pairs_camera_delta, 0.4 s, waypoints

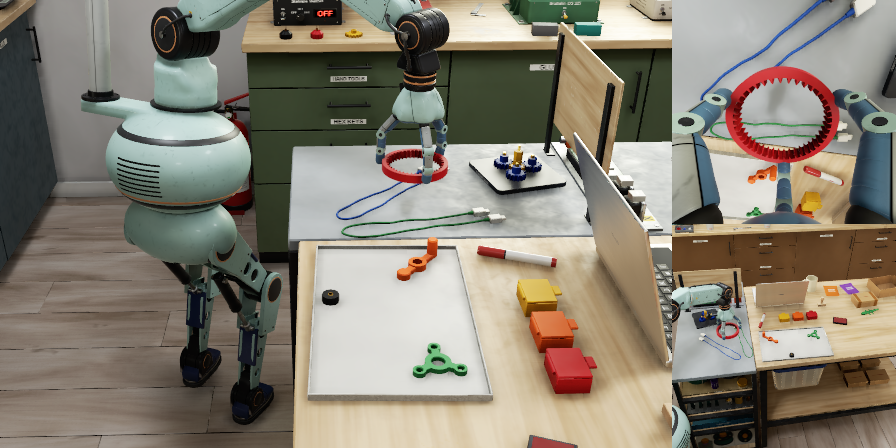R 153 -119 1558, 0 88 47, 95 14 -28, 119, tips 0 -69 147, 58 32 147, -58 33 147. Base. Camera 1621, 0 -88 -48

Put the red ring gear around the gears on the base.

position x=+0 y=+0 z=+0 grip=-15 thumb thumb_x=+0 thumb_y=+16 thumb_z=+2 index index_x=-24 index_y=-12 index_z=+1 middle middle_x=+23 middle_y=-11 middle_z=+0 | base forward=+82 left=-5 turn_left=-0.1
